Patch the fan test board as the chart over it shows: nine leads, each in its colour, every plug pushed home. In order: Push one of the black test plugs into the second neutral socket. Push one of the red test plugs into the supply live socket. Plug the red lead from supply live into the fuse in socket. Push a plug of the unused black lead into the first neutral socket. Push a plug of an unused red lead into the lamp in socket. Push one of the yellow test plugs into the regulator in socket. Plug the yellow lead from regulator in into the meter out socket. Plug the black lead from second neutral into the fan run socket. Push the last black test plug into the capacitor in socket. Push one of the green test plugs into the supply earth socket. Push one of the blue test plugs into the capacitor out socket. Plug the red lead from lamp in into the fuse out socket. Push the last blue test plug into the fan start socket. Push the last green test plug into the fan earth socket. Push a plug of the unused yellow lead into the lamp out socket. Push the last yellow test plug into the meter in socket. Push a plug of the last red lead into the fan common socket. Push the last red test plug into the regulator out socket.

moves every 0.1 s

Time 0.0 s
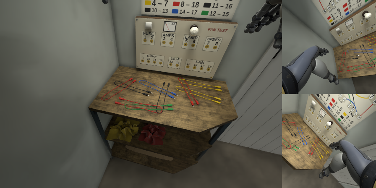C543 R584531343500600500502500600096t515488623i521606624m504606625r487607622l472604602e624530268 L474511368500600500498500400096t515512623i521394624m504394625r487393622l472396602e421507300 E501543

hold
E494492
E481474
E470459
E469458
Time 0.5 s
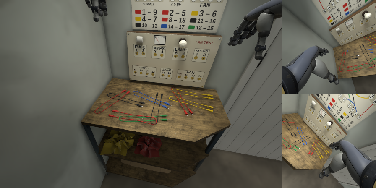C537 R575534348500600500494500600096t515488623i521606624m504606625r487607622l472604602e621533277 L463514364500600500506500400096t515512623i521394624m504394625r487393622l472396602e416509293 E496537

hold
hold
hold
hold
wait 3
R500499500 L500499500
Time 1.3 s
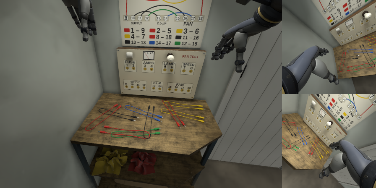C533 R568535351500600500489500599096t515488623i521606624m504606625r487607622l472604602e618534282 L456515362500600500511500401096t515512623i521394624m504394625r487393622l472396602e413511288 E493533

R500495500e500495500 L500495500e500495500
R500488500e500488500 L500488500e500488500
R500482499e500482500 L500482499e499482500
R500477499e500478500 L500477499e500479500
R500473499e499475501 L499473499e502476500
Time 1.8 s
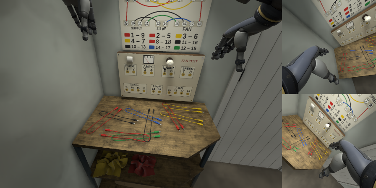C533 R568535351500600500489500599096t515488623i521606624m504606625r487607622l472604602e618534283 L456515362500600500511500401096t515512623i521394624m504394625r487393622l472396602e413511288 E493533

R499472500e498475501 L500473500e503475499
R499476500e499477501 L500476500e502477499
R500480500e500480500 L500480500e500480500
R500481500e500481500 L500481500e499480500
R500479500e500480500 L500480500e500479500
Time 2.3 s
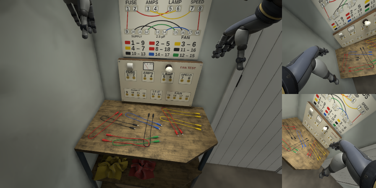C533 R568534351500600500489500599096t515488623i521606624m504606625r487607622l472604602e617535283 L456513362500600500511500401096t515512623i521394624m504394625r487393622l472396602e414511288 E493533

R500480500e500480500 L500480500e499480500
R500479500e500479500 L500478499e500480500
R500479500e500479500 L499478500e500479500
R499479500e500479500 L500480500e499479500
R499479499e500479500 L500480500e499479500
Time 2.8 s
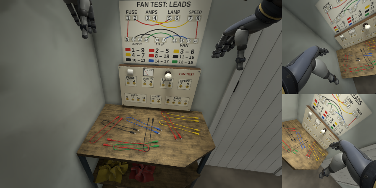C533 R568534352500600500489500599096t515488623i521606624m504606625r487607622l472604602e617535283 L456514362500600500511500401096t515512623i521394624m504394625r487393622l472396602e414511288 E493533

R500479500e500479499 L500479500e500479500
R500480500e500479499 L499479500e500479500
R500482500e501481499 L500481499e498481500
R500486499e502483498 L500486499e495483501
R500492500e502490499 L500493500e496490501
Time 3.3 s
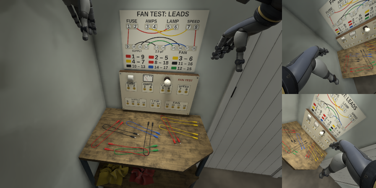C533 R568535351500600500489500599096t515488623i521606624m504606625r487607622l472604602e618535283 L456515362500600500511500401096t515512623i521394624m504394625r487393622l472396602e413512288 E493533

hold
hold
hold
hold
hold
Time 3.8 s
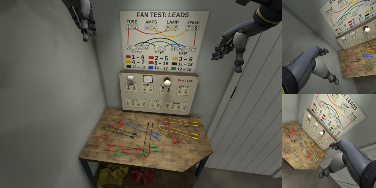C533 R568536352500600500489500599096t515488623i521606624m504606625r487607622l472604602e618534282 L456515362500600500511500401096t515512623i521394624m504394625r487393622l472396602e412511288 E493533

hold
R498500500500500501500
R496502501500500503500
R493505502499501505500
R491507503499501507500 L500499500
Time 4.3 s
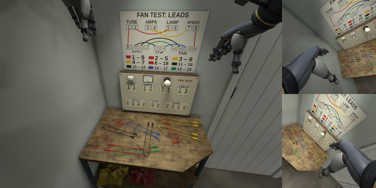C533 R566537352495600499490500599096t515488623i521606624m504606625r487607622l472604602e618535283 L456515362500600500511500401096t515512623i521394624m504394625r487393622l472396602e413511288 E493533

R488509504499501509500
R485510505498502511500e501510503
R483511505497502513500e500512505
R481512505497503515500e501514504
R479513505496504517500e502515503
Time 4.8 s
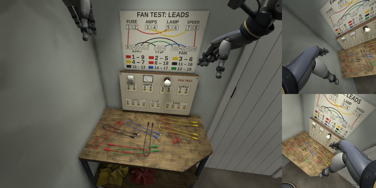C533 R557542354475597496493502600096t515488623i521606624m504606625r487607622l472604602e619540284 L456515362500600500511500401096t515512623i521394624m504394625r487393622l472396602e413511288 E493533

R477514504495504519500e502516503
R476513503494505521500e503517501
R477512503492506523500e503518500
R477511502490507525500e503520500
R477510502489508526500e504522498
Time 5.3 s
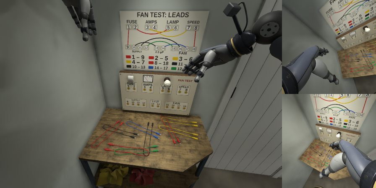C533 R542549356435575489501516599096t515488623i521606624m504606625r487607622l472604602e620550285 L456515362500600500511500401096t515512623i521394624m504394625r487393622l472396602e413511288 E493533

R479509502487509528500e503523499
R481507502485510529500e504521496
R484505502483510530500e504520493
R487504502481511531500e504522493 Le501502500
R488502503480511532500e504523492
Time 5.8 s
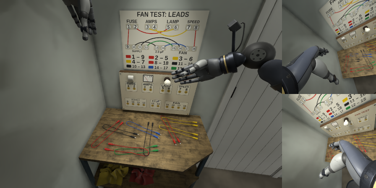C533 R533549357406531488503542590096t515488623i521606624m504606625r487607622l472604602e622561283 L456515362500600500511500401096t515512623i521394624m504394625r487393622l472396602e413511288 E493533

R487499504478511534500e501523495
R485495504477509537500e499526496
R480491503476507541500e496527499
R478487503474505546500e492531502
R479485503473503549500e487537505
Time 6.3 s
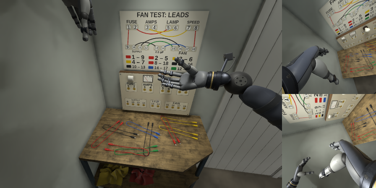C533 R523542360413451508466570563096t515488623i521606624m504606625r487607622l472604602e620575282 L456515362500600500511500401096t515512623i521394624m504394625r487393622l472396602e413511288 E493533

R485485504472502550500e482541506
R494488506471502550500
R503495509471502550500
R510505511470502549500
R517517513468503549500
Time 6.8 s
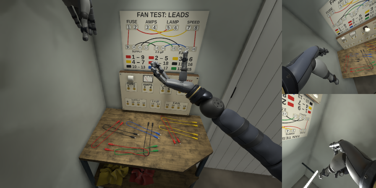C533 R526539367483416551413537533096t515488623i521606624m504606625r487607622l472604602e609598283 L456515362500600500511500401096t515512623i521394624m504394625r487393622l472396602e413511288 E493533

R521529513466504548500
R524541511466506546500e471541485
R525552508466507544500
R524561502465508543500
R520569495465508541500
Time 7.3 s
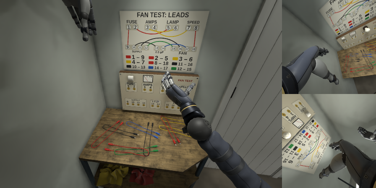C533 R541568372543476587410481539096t515488623i521606624m504606625r487607622l472604602e594620274 L456515362500600500511500401096t515512623i521394624m504394625r487393622l472396602e413511288 E493533

R516573488465509539500e470531472
R511575480466511536500e471527471
R507573472467511533500
R503570466468511531500
R500565461469512528500
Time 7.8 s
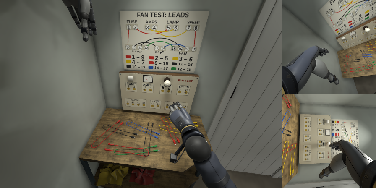C533 R546610357547557567440465572096t515488623i521606624m504606625r487607622l472604602e579634258 L456515362500600500511500401096t515512623i521394624m504394625r487393622l472396602e413511288 E493533

R496559457470512525500
R494552455472511522500e478510472
R493545454474510520500
R493538455476509517500
R492532457477509515500
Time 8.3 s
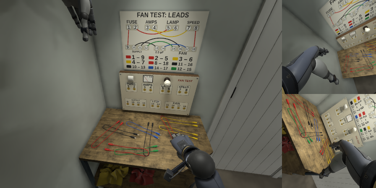C533 R541637332526594523466487593096t515488623i521606624m504606625r487607622l472604602e567639242 L456515362500600500511500401096t515512623i521394624m504394625r487393622l472396602e413511288 E493533

R492525460480508513500
R492520464482507511500
R493516469485506508500
R494512474487505506500
R495508479490504505500
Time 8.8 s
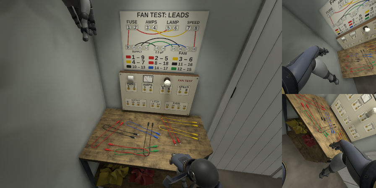C533 R537646313511599493477510597096t515488623i521606624m504606625r487607622l472604602e559640232 L456515362500600500511500401096t515512623i521394624m504394625r487393622l472396602e413511288 E493533

R497505485493502504500
R498503491496501502500
R499501496498501501500
hold
hold
hold
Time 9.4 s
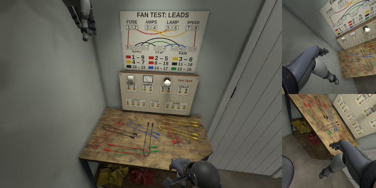C533 R536647310507599487479514597096t515488623i521606624m504606625r487607622l472604602e557640230 L456515362500600500511500401096t515512623i521394624m504394625r487393622l472396602e413511288 E493533

L500501500
L501503500500501500500
L503508502499502501500
L505513503498503502500
L507519505498504502500e501512509
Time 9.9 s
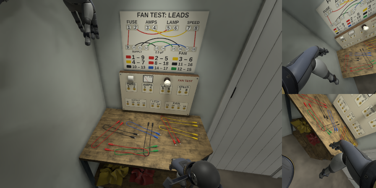C533 R536647310507599487479514597096t515488623i521606624m504606625r487607622l472604602e557640230 L457518363499600499509499400096t515512623i521394624m504394625r487393622l472396602e413512290 E493533

L509523505498505503500e500516511
L510528505497506503500e501519512
L511532505497507503500e501522513
R500500500 L513536505497508503500e501526514
L515540504497508503500e501529515
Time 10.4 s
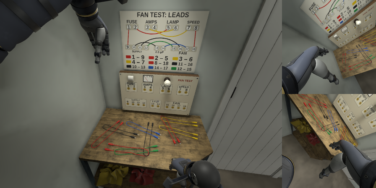C533 R536647310507599487479514597096t515488623i521606624m504606625r487607622l472604602e557640230 L463536365492599494496494400096t515512623i521394624m504394625r487393622l472396602e413523296 E493533

L516543502497509503500e501533515
L517545500497511503500e501538514
L518547499497511502500e504540514
L518548497497511501500e504543512
L518548494498511500500e504547510
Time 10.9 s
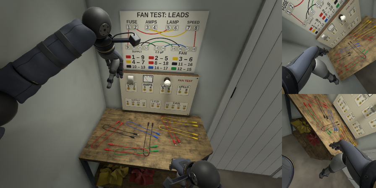C533 R536647310507599487479514597096t515488623i521606624m504606625r487607622l472604602e557640230 L472561365486599491477488403096t515512623i521394624m504394625r487393622l472396602e414543303 E493533

L518548492498512500500e503550506
Re504500501 L517547490499511499500e504552503
L516546488499510497500e505553500
L514544486500509496500e504556495
L512543484500508496500e506557491
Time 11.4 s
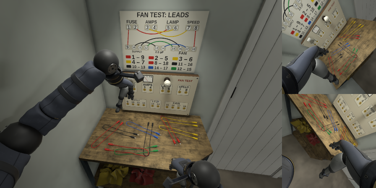C533 R536647310507599487479514597096t515488623i521606624m504606625r487607622l472604602e558640231 L481585358489599492458489410096t515512623i521394624m504394625r487393622l472396602e416572304 E493533

L509541483501507495500e508557487
L507539482501505494500e508557482
L503536481501503494500e508555478
L500534481501502495500e509553473
L496533480501500495500e510551469
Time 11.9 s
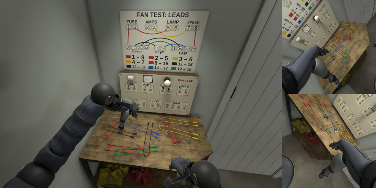C533 R536647310507599487479514597096t515488623i521606624m504606625r487607622l472604602e558640231 L483605349499600495451495413096t515512623i521394624m504394625r487393622l472396602e421602294 E493533

L492532480501498495500e509548465
L488531479501496495500e509545461
L485530478501494496500e510541459
L482530477500493497500e510537457
L478529477500492498500e510532456
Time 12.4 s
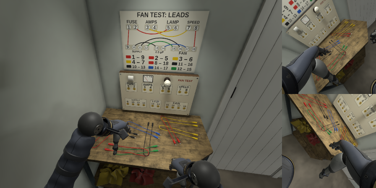C533 R536647310507599487479514597096t515488623i521606624m504606625r487607622l472604602e558640231 L476622337508600497460500408096t515512623i521394624m504394625r487393622l472396602e425625272 E493533

L476527476499491499500e510528455
L474526474499491500500e510524455
L473525472498491502500e509520455
L472524472497490503500e509515456
L472522472497490503500e509512458
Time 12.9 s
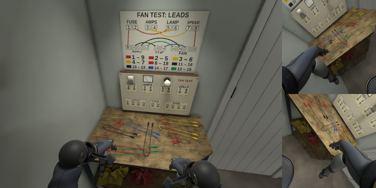C533 R536647310507599487479514597096t515488623i521606624m504606625r487607622l472604602e558640231 L461635323507600495477497403096t515512623i521394624m504394625r487393622l472396602e430637248 E493533

L473520471497491504500e508510460
L474517471497492504500e507507463
L476515472497492504500e507504466
L478514474496492504500e506502469
L480511476496493504500e506500473
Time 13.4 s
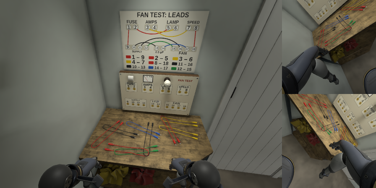C533 R536647310507599487479514597096t515488623i521606624m504606625r487607622l472604602e558640231 L448644308501600490492491401096t515512623i521394624m504394625r487393622l472396602e434641228 E493533

L482509478497495504500e505500476
L484507481497496504500e504500480
L487506484497496504500e503499485
L491504488498497503500e502499488
L494503492499498502500e501500492
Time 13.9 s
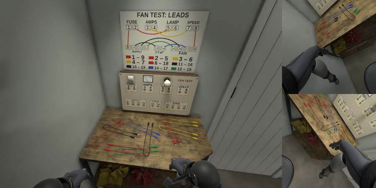C533 R536647310507599487479514597096t515488623i521606624m504606625r487607622l472604602e558640231 L441647300496599487500486401096t515512623i521394624m504394625r487393622l472396602e436640218 E493533

L497501496
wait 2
L500500500
B501500497
B504500489
B509500478
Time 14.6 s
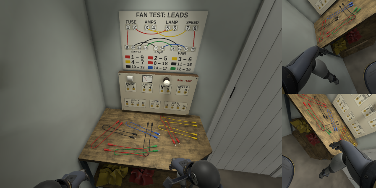C533 R536647310507599487479514597096t515488623i521606624m504606625r487607622l472604602e558640231 L440647299496599486501486401096t515512623i521394624m504394625r487393622l472396602e436640217 E493533

L501500501 B513500467
R501501502 B517499458
B520499449
R501500500 L501500501 B524499442
B526499436
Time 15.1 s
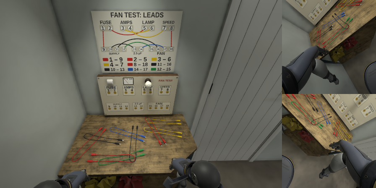C533 R536647310507599487479514597096t515488623i521606624m504606625r487607622l472604602e558640231 L440647299496599486501486401096t515512623i521394624m504394625r487393622l472396602e436640217 E493533

B529498429
B531498424
L501500501 B532498421
R501500500 B532497420
B533497418
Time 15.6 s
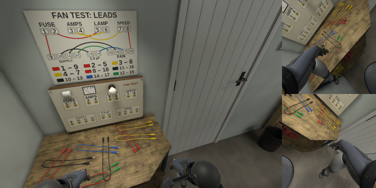C533 R536647310507599487479514597096t515488623i521606624m504606625r487607622l472604602e558640230 L440647299496599486501486401096t515512623i521394624m504394625r487393622l472396602e436640217 E493533

B533497420
B532498423
B531498426
B529498429
B526498434
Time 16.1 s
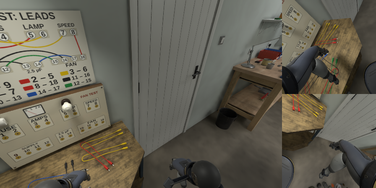C533 R536647310507599487479514597096t515488623i521606624m504606625r487607622l472604602e558640230 L440647299496599486501486401096t515512623i521394624m504394625r487393622l472396602e436640217 E493533

B523498442
B520498451
B517499460
R499500500 B513499469
L499500498 B509499478
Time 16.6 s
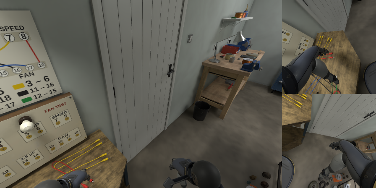C533 R536647310507599487479514597096t515488623i521606624m504606625r487607622l472604602e558640230 L440647299496599486501486401096t515512623i521394624m504394625r487393622l472396602e436640216 E493533

B505499488
L499499498
R499499499
hold
hold
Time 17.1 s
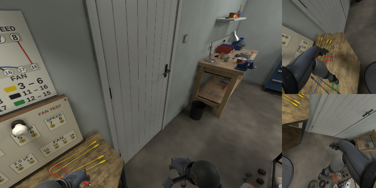C533 R536647310507599487479514597096t515488623i521606624m504606625r487607622l472604602e558640231 L440647299496599486501486401096t515512623i521394624m504394625r487393622l472396602e436640217 E493533

hold
E502500
E517504
E545510
E580518
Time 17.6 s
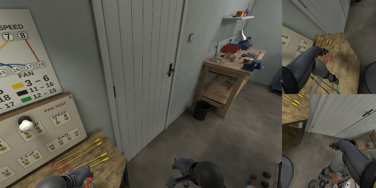C533 R541646307506599487485514598096t515488623i521606624m504606625r487607622l472604602e558640227 L444646302495599486495486401096t515512623i521394624m504394625r487393622l472396602e435640220 E497534

E611525
E632530
E639531
E631529
E609525
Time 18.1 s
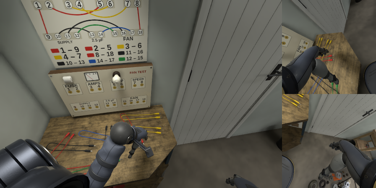C542 R580643265497599486547514587096t515488623i521606624m504606625r487607622l472604602e545637191 L501643320488599492436486425096t515512623i521394624m504394625r487393622l472396602e444636260 E534542

E576517
hold
hold
hold
hold
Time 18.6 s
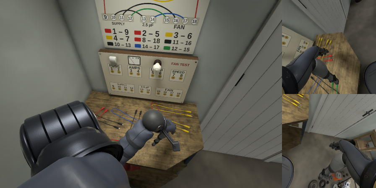C545 R587642243493599487568514571096t515488623i521606624m504606625r487607622l472604602e534635181 L524642316486599496418486444096t515512623i521394624m504394625r487393622l472396602e454635274 E549546

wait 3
Lm500501500
Li498500500m500515500r500508501l500501501
Li496500500m500547485r500538496l502520507
Li495500500m501555465r502563471l505552499
Lm502543453r502555450l507563471
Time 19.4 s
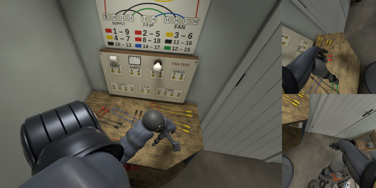C545 R587642243493599487569514571096t515488623i521606624m504606625r487607622l472604602e534635181 L524642316486599496418486444081t515512623i517394624m504438611r487432616l474418609e454635274 E549546

Li498500500m502519463r502528451l505543452
Lr501505472l502514460
Ll500500484
Lr500499497l501500498
L496503506499493499500t500492501i500508501r500500498l501500497e492499503
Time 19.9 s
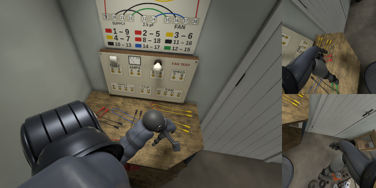C545 R587642243493599487569514571096t515488623i521606624m504606625r487607622l472604602e534635181 L524642317486599496419486443071t515512623i516395624m506457574r490459567l479462563e454635274 E549546

L489508516498481496500t500488501i500511501e480497508
L484512523497473494500t500487501i500512501e471495511
L482513525497471493500t500489498i499513492e470493512
L483513526498470493500t500489491i500514486e476493506
L483513525499470493500t501487483i501512483e481494502
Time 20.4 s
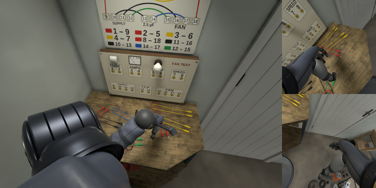C545 R587642243493599487569514571096t515488623i521606624m504606625r487607622l472604602e534635180 L517649329502599487454490412039t516492620i515419615m506457574r490460566l479461560e441633278 E549546

L484512524499470493500t500490485i501510489e489497495
R500500500 L483513524500470493500t500489490i501510496e492497495
L484513524501470493500t501489496i501510499e493497498
L484513525501470494500t501490499i501512500e496499497
L484513525502470494500t501491500i500505500e500499497
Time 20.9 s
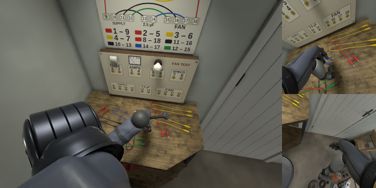C545 R587642243493599487569514571096t515488623i521606624m504606625r487607622l472604602e534635181 L509655342520598494507492401015t517475607i517434608m506457574r490460566l479461560e437631277 E549546

L484513524503470493500t501494500i501505500e501500499
L484513523504470494500t500496500e500501503
L484512524504470495500t500504499i501504499e507503502
L485512524505470495500t500495496i502511495m500500498r500500498l500499498e509503505
L485514524506470495500t501498500i500501500m500499500r500500501l500499500e508502510
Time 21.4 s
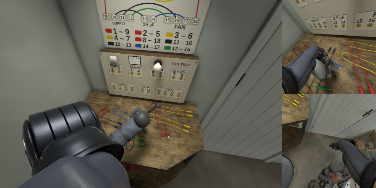C545 R587642243493599487569514571096t515488623i521606624m504606625r487607622l472604602e534635181 L501662356528595515558496418005t517470605i519443605m506457573r490460565l479461559e439632278 E549546

L485513524506470496500t501492498i501506498m500500499r500500499l500500499e512503512
L485513524506470497500t500500501i499494503m500500501r500500501l500500501e516503513
L486513523507471498500t500501501m500500501e518504514
L486514523507472498500e521504514
L488515520505475498500t500501501e518502516
